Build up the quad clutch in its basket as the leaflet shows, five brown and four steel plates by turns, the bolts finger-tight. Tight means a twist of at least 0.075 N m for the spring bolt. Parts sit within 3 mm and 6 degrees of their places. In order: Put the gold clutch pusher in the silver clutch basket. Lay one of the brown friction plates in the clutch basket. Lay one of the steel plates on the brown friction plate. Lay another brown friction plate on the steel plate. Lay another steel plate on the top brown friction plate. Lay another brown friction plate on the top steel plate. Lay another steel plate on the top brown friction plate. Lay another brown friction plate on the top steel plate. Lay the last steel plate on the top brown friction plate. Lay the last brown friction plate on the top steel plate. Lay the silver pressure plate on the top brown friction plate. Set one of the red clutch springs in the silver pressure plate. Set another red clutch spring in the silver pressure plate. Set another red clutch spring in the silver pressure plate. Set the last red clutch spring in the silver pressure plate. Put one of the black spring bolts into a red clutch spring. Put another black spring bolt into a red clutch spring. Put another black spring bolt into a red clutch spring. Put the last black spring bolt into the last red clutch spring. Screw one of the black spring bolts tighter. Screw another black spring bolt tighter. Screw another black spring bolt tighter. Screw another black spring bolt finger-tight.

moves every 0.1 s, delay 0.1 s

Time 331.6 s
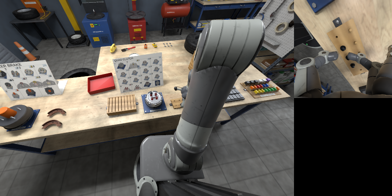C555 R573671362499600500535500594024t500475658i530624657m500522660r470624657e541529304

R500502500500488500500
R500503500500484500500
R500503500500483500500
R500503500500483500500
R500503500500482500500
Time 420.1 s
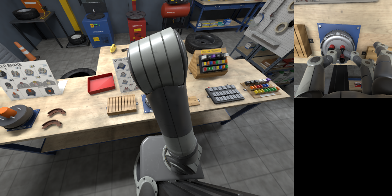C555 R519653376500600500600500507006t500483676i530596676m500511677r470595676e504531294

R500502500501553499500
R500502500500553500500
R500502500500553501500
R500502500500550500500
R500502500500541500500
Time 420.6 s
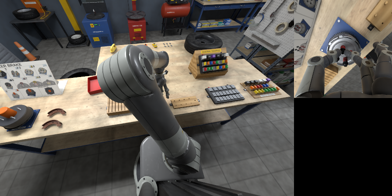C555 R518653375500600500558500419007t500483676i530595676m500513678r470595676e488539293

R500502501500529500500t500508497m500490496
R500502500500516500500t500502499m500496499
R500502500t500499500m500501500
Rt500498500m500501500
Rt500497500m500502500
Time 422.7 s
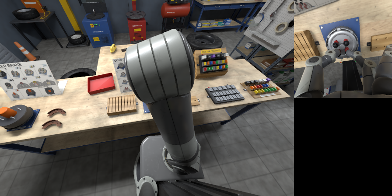C555 R515648370500600500599500515018t500478676i530622659m500520678r470625657e511527285

R493500492500444500500i500504497
R494500492499444500500
R495500493499445500500i500502498r500501499
R496500495500446500500
R497500496500447500500
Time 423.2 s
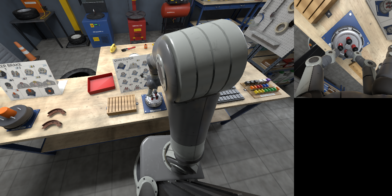C555 R512648366500600500543500590018t500478676i530625657m500520678r470624658e519524284

R498500497500449500500e504499499
R499500499500450500500
R499500499500450500500r500502498
R500500500500451500500
R500500500500451500500
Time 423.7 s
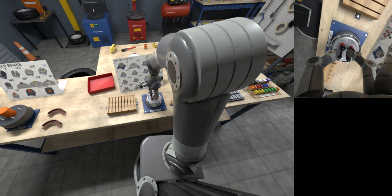C555 R511648365500600500440500580018t500478676i530625657m500520678r470623658e523523284

R500500499500451500500
R500500499500451500500
R500499500500451500500
R500500500500451500500
R500500500500452499500
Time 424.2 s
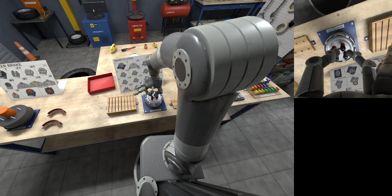C555 R510648365500600500400500498018t500478676i530625657m500520678r470623659e526523284

R501500500500456499500
R500500500500464500500
R500500499500477500500
R500500499500490500500
R500500500
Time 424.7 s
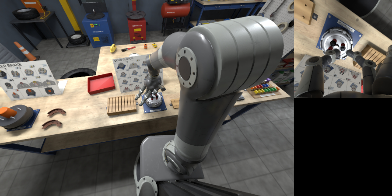C555 R511648364500600500421500439018t500478676i530625657m500520678r470623659e527523284

hold
hold
R500507500500497500500e493502503
R500513501500494500500
R499513501
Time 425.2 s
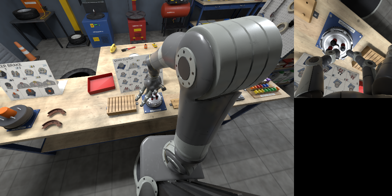C555 R510649365500600500424500436018t500478676i530625657m500520678r470623659e526523285

R500508501500499500500t500504500m500496500r500502498
R501504500t500505500m500495500
Rt500505500
Rt500505500m500495500
Rt500503498i500499501m500495498r500502498
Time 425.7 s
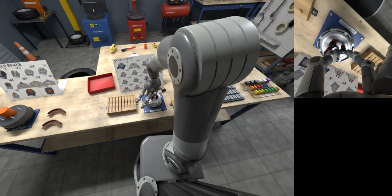C555 R511653365500600500426500433011t500482676i530625657m500517678r470622659e524524287

Rt500504498i500494505m500493497r500499500
R500500500500502500500i500493506r500498502
R500500500500511500500t500506498i500493506m500492497r500498502
R500500500500523500500i500493505
R500500500500536500500t500507498r500499501
R500500500500546500500i500495503m500491497r500498502
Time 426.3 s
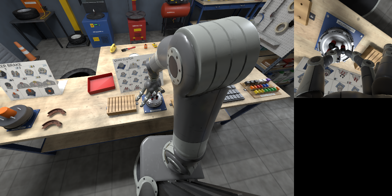C555 R511653365500600500412500453009t500483676i530615665m500515678r470618663e523524287

R500500500500550500500t500508497i500493505m500489496r500496503
R499500500500550500500t500509497i500492505m500488496r500496503
R499500501500550500500t500510496i500492505m500487495r500496503e491501499
R500500501500550500500i500493504m500487495r500495504
R500500501500550499500t500511496i500493504m500486495r500495503
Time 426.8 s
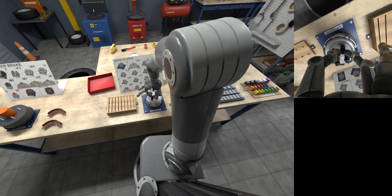C555 R510654365500600500407500537008t500483676i530606671m500514678r470613666e520525287

R500500501500550500500
R500500501500551500500i500495502m500487495
R500500501500552500500e488503498
R500501501500553500500i500496501r500505497
R500501501500553500500
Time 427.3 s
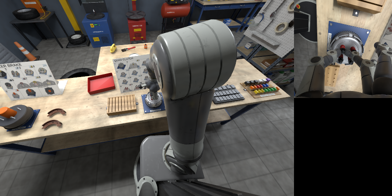C555 R511653365500600499489501599008t500482676i530597675m500514678r470603674e514526286

R500501501500553500500
R500501501500553499500e482504497
R500501501500552499500
R500501501501552500500e477507496
R500501501501553500500
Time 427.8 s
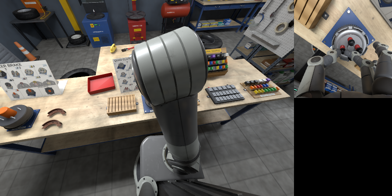C555 R511654365500600499579500562008t500482676i530594676m500513678r470608670e505528284

R500501501500553500500
R500501501500553500500
R500501501500553500500e463519496
R500501501500553500500
R500501501500553500500
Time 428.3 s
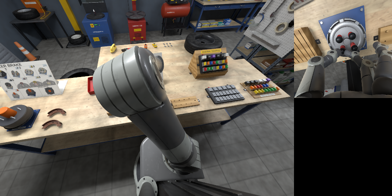C555 R511653365500600500597500475008t500483676i530594676m500514678r470608670e491534282

R501501501500553500500
R501501501500552499500
R501501501500545499500
R501501500500535500500m500487495
R501501500500522500500t500505498m500494498
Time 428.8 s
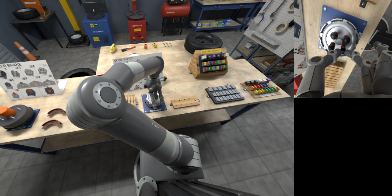C555 R511653365501600500534499406008t500483676i530594676m500515678r470608670e471550281

Rt500499500m500499500
R501501500500501500500t500498500m500501500
Rt500497500m500503500
Rt500496500m500504500
Rt500496500i500504498r500502499
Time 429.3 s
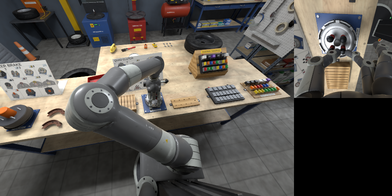C555 R511653364500600500515499401011t500482676i530594676m500516678r470608670e467554281

Rt500495500
hold
R500496501t500495501
R500489501t500494502
R500487501500492500500
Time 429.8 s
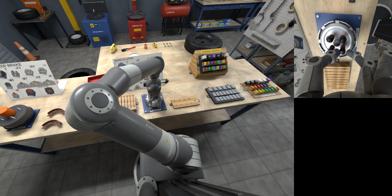C555 R511652364500600500515500401017t500479675i530598674m500520678r470608670e468553281

R500489501500481501500t500498501i500506497r500505496
R500493502500467501500t500501500i500516491r500511492
R501497504500453500500t500502499i500516491r500509493
R500499506500445500500t500502499i500513492e542467503
R499500507500444500500t500502499i500511492r500505496
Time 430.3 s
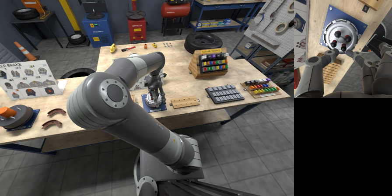C555 R511648366500600500568500427020t500477676i530613666m500520678r470614666e483539281

R499500507501444500500i500509493r500506495
R499500507501444500500t500501500
R499499508500444500500i500503497r500505496
R499499509500444500500r500505496
R499500508500444501500i500501499r500505496
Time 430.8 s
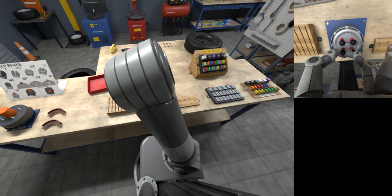C555 R510648370500600500599500516018t500478676i530623658m500520678r470616664e500531284

R498499506500445501500r500505496e518495508
R499499506500447500500r500505495
R499500505500447500500
R499500504500447500500r500504496
R499500503501448501500
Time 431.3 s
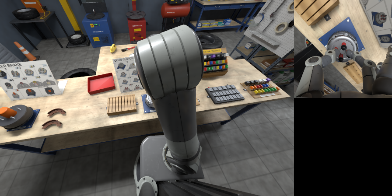C555 R509648374500600499524500597018t500478676i530624657m500520678r470620661e512528290

R499500501500449501500
R500500500500449500500e508499502
R500500500500449500500
R500500500500449500500
R500500500500449500500r500505496
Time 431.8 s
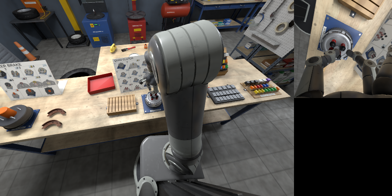C555 R509648374500600500439500580018t500478676i530624657m500520678r470621660e516527291

R500500500500449500500
R500500499500449500500
R500500499500449500500r500501499
R500500499500450500500e503499500
R500500500500454500500
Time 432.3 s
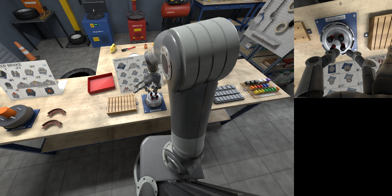C555 R509648374500600500400500493018t500478676i530624657m500520678r470625657e521526292

R500500500500463500500
R501499500500474500500
R500499500500488500500
R500500500
R500501500500500500500
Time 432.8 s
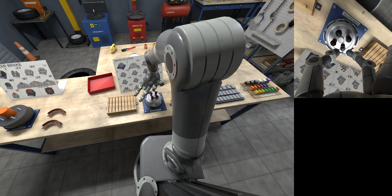C555 R509648374500600500422500438018t500478676i530624657m500520678r470625657e523526292

hold
hold
R500507500500498500500
R500513501500496500500
R500513501500497500500
